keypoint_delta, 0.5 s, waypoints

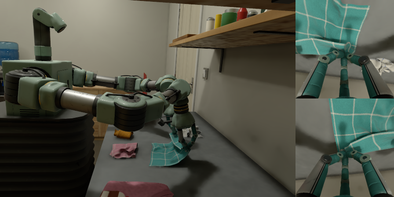R 178 354 792, 21 98 3, 53 -14 83, 1, tips 0 -5 147, 8 7 147, -8 6 146. L 155 354 960, 20 98 -2, -66 15 73, 2, tips 0 7 147, 10 -4 146, -7 -6 147. Base. Camera 443, 1 20 98, 100 -4 0

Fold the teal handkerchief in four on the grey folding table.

R515518502489503492500501508t500517490i480485485m519488487 L509526501495501507508498494t500481489i478511486m521515485 B500500500
